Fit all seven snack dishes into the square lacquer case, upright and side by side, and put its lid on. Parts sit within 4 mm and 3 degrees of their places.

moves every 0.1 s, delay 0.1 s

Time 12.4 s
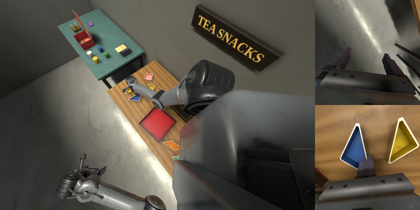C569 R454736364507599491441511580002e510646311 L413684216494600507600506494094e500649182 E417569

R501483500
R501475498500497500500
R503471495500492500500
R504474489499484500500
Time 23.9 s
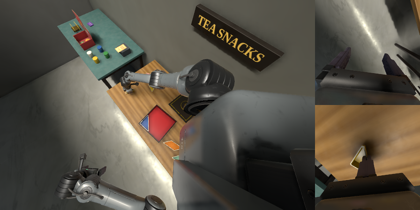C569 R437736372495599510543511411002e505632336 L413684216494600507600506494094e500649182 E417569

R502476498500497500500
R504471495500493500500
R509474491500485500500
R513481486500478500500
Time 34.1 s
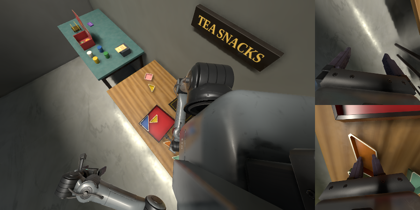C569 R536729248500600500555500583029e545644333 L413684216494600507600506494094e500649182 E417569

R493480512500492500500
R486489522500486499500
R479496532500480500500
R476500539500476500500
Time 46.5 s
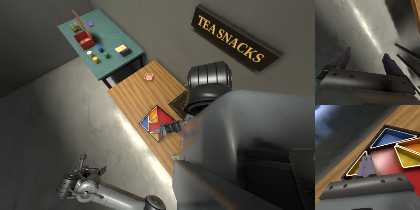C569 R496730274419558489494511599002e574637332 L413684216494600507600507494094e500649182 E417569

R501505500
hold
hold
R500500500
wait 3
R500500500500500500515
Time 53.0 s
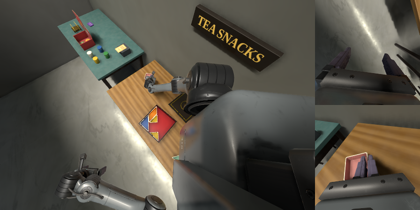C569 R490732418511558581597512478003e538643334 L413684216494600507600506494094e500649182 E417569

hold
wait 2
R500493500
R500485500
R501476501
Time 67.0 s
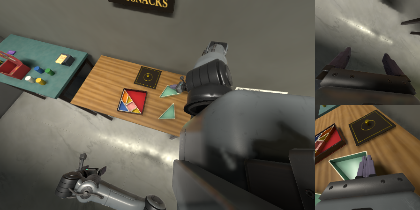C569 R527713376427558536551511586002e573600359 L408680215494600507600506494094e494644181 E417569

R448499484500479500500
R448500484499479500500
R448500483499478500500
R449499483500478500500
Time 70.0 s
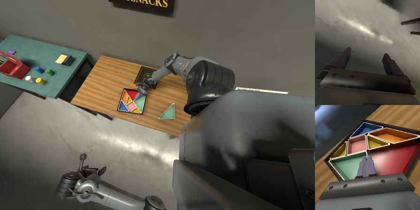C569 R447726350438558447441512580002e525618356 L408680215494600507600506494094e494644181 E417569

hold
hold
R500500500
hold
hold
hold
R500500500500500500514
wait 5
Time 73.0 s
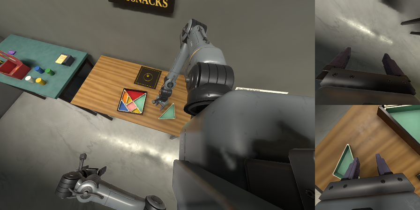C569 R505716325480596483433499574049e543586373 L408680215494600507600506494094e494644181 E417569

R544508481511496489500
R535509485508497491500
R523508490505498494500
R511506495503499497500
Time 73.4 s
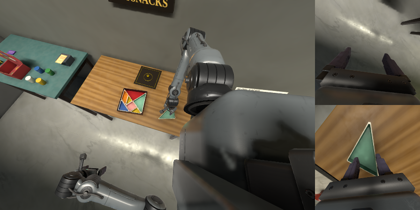C569 R524719316497600497428500569049e544594371 L408680215494600507600506494094e494644181 E417569

R504503499
hold
hold
hold
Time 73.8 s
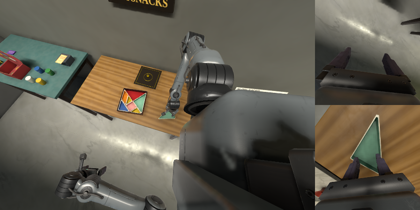C569 R527721315500600500427500569049e544596370 L408680215494600507600506494094e494644181 E417569

hold
R500508500
R500516500
R500520499
R500520500
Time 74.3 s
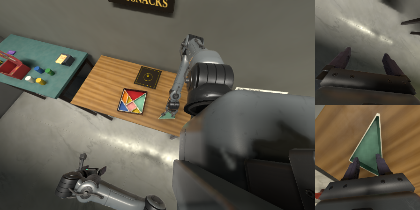C569 R527726315499600500427500569049e544599369 L408680215494600507600506494094e494644181 E417569

R500516500
R500510500500501500517
R500505500
R500501501500500500500
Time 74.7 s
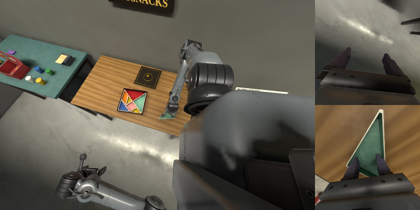C569 R527732315500600500428500569049e544604366 L408680215494600507600506494094e494644181 E417569

hold
hold
hold
hold
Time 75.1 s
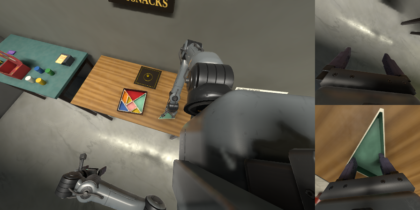C569 R527732315500600500428500569065e544604366 L408680215494600507600506494094e494644181 E417569

hold
R500492500500500500509
R499483500
R495475504500502500500
R488470507500504500500
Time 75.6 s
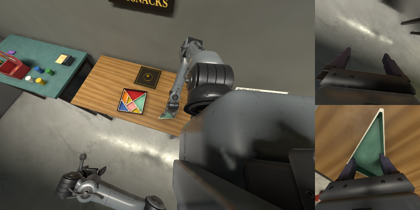C569 R527727315500600500428500569069e544602367 L408680215494600507600506494094e494644181 E417569

R476474513500507500500
R465482519500511500500
R457491524500514500500
R453497527500516500500
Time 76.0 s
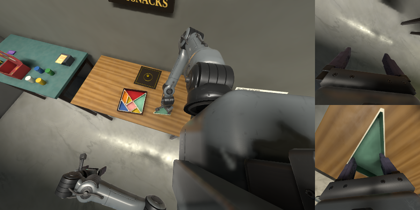C569 R515717322500600500438500578069e542593371 L408680215494600507600507494094e494644181 E417569

R451500528500516500500
R451500528500516500500
R451500528500516500500
R451500527500516500500
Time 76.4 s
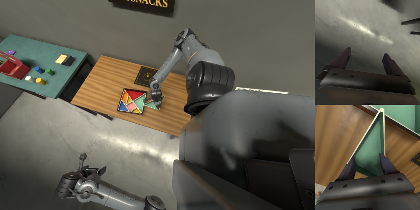C569 R493717334500600500459500591069e536595371 L408680215494600507600507494094e494644181 E417569

R451499527501516500500
R451499528501516500500
R451499528500515500500
R451500528500515500500
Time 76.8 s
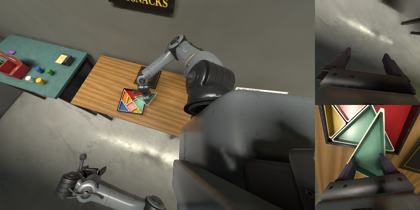C569 R472717346500600500483500599069e528601368 L408680215494600507600507494094e494644181 E417569

R452501528501516500500
R453501527501516500500
R459503523500513500500
R466505519500511500500
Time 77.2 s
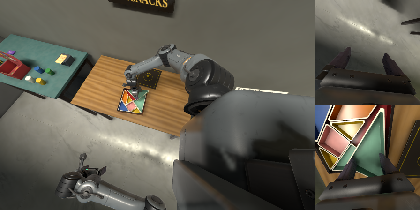C569 R451717358500600500507500600069e515608361 L408680215494600507600507494094e494644181 E417569

R479505513501507500500
R490504507501503501500
hold
R500500501
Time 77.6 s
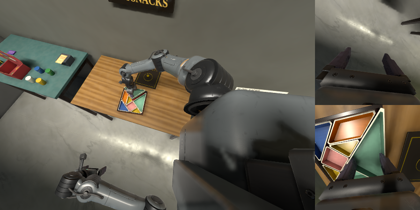C569 R443720362500600500515500599069e505611356 L408680215494600507600507494094e494644181 E417569

hold
hold
hold
R500504500
R499509499500499499500
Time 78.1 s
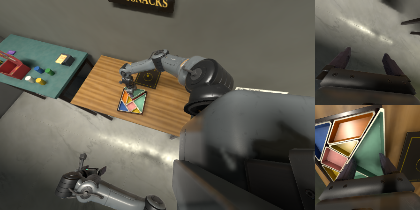C569 R443720362500600500515500599069e505611356 L408680215494600507600506494094e494644181 E417569

R499512499
R499514500
R501515500
R501514500
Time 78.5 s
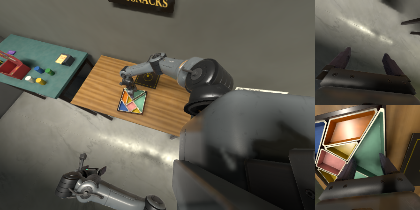C569 R443726362501600500514500599069e502613352 L408680215494600507600506494094e494644181 E417569

R499511500
R499508500
R500505500
hold
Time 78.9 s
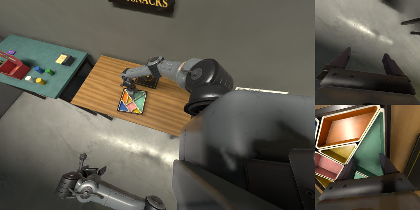C569 R443730362500600500514500599069e500615349 L408680215494600507600507494094e494644181 E417569

hold
hold
R501500500500500500490
R501500500500500500490
R500500500500500500490
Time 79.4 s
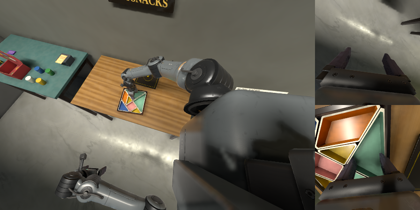C569 R443730362500600500514500599069e500616349 L408680215494600507600506494094e494644181 E417569

hold
hold
R500500500500500500492
hold
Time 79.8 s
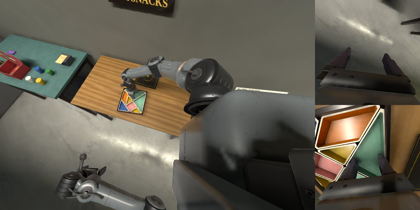C569 R443730362500600500514500599052e500616349 L408680215494600507600506494094e494644181 E417569

R500500500
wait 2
R500492500
R501483502501501500500
R504475509503503502500
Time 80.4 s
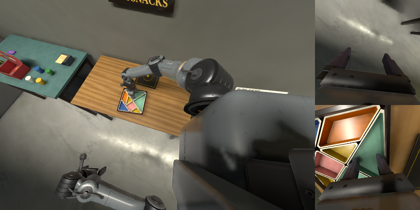C569 R443728362500600500514500599051e501615350 L408680215494600507600506494094e494644181 E417569

R509472515505505505500
R517477527509509510500
R523485537512513514511
R528492543514516518500
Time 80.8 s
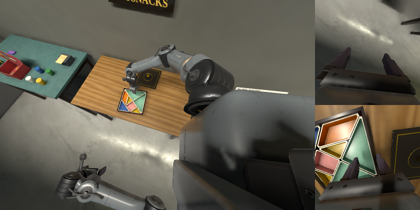C569 R448718371490599512526491596051e514608361 L408680215494600507600506494094e494644181 E417569

R529496547514517521500
R530497549514516523500
R530497549513515524500
R531497549512515525500
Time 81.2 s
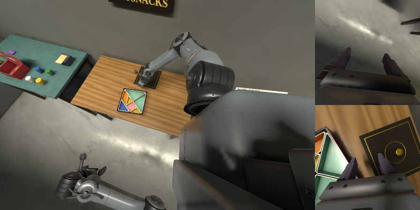C569 R461715392466587537552485584062e534598369 L408680215494600507600506494094e494644181 E417569

R531498548511514526500
R527500542509511523500
R523502533508508519500
R514503521506505513500
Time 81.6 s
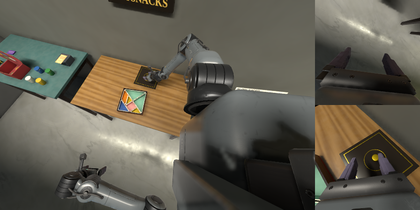C569 R473714411448565556571496571062e543600368 L408680215494600507600506494094e494644181 E417569

R508504510503502506500
R503502505501501502500
hold
hold
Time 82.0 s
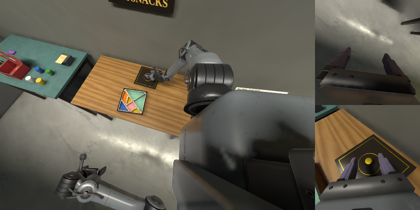C569 R476715415444558560573500568062e544606365 L408680215494600507600506494094e494644181 E417569

hold
hold
R496508503
R493517506
R492523507
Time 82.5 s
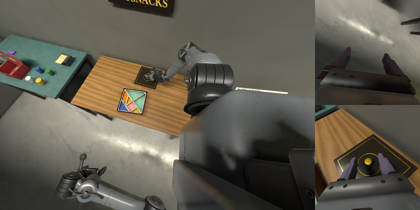C569 R475718416445558560573500568062e544607364 L408680215494600507600506494094e494644181 E417569

R492523507
R494517506
R496511504
hold
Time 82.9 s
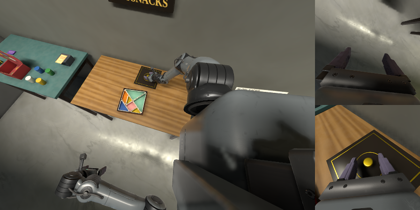C569 R472727419444558560573500568062e539618357 L408680215494600507600507494094e494644181 E417569

hold
R501500500
R501500500500500500460
R500500500500500500460
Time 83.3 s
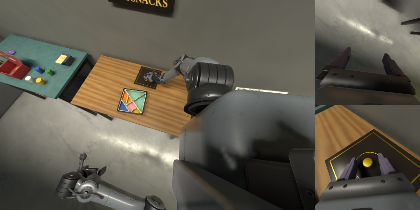C569 R472727419445558560573500568062e538620356 L408680215494600507600506494094e494644181 E417569

R500500500500500500460
R500500500500500500460
R500500500500500500460
hold
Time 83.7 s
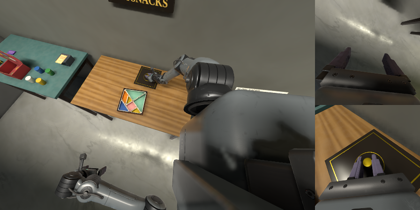C569 R472727419445558560573500568027e538620356 L408680215494600507600506494094e494644181 E417569

hold
hold
hold
hold
R500492500
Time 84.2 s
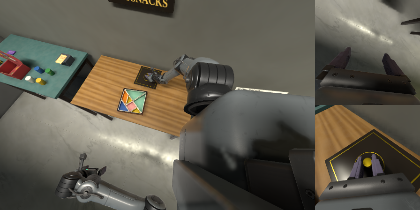C569 R472727419445558560573500568027e538620356 L408680215494600507600506494094e494644181 E417569

R500483500
R499473501
R497468497
R493473488500499501500
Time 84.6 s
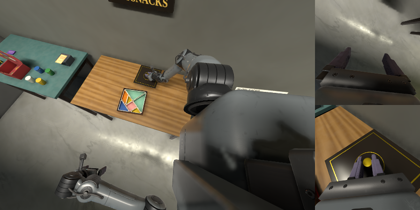C569 R472721419445558560573500568027e541613361 L408680215494600507600506494094e494644181 E417569

R489482477500498501500
R483491464500498500500
R479497456500497500500
R476500451500497501500
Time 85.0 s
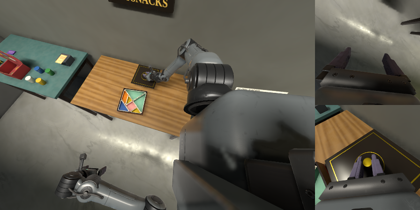C569 R467712409444558559572500569027e543604366 L408680215494600507600506494094e494644181 E417569

R475500449500497501500e492512494
R475499449500497500500e490513493
R475499449500497500500e491516491
R476500449500497500500
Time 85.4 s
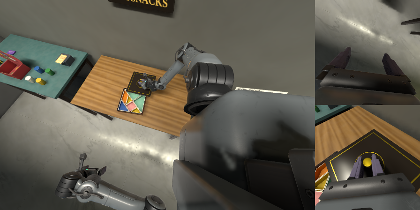C569 R457712387441558556569500572027e540609364 L408680215494600507600507494094e494644181 E417569

R476500449500497501500
R475500450500497501500
R476501450500497500500
R479503456500497500500
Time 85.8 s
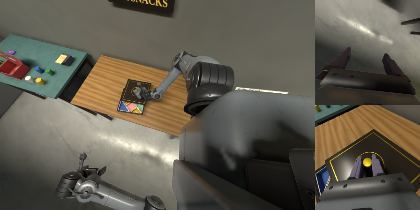C569 R446712364438557554566500575027e535618358 L408680215494600507600506494094e494644181 E417569

R483505465
R490505479500498500500
R495503489
R498501497
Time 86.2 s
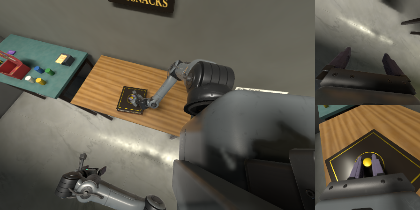C569 R439714349437557552563500578027e530625351 L408680215494600507600507494094e494644181 E417569

hold
hold
hold
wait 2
R500502501
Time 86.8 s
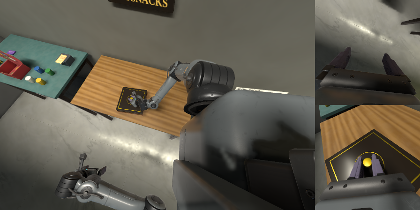C569 R438715348436558551563500578027e530626350 L408680215494600507600506494094e494644181 E417569

R499504501
R499506500
R499507500
R500507500
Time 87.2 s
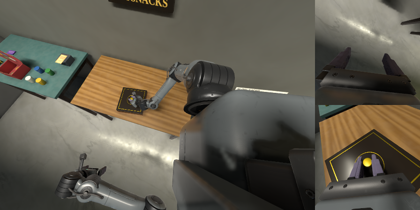C569 R438717348436558551563500578027e530627349 L408680215494600507600506494094e494644181 E417569

R500506500
R500503500
hold
hold
R500499500
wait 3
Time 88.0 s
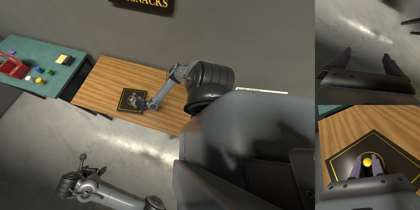C569 R438719348436557551563500578027e529628348 L408680215494600507600506494094e494644181 E417569

R500500500500500500525
hold
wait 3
R500500500
hold
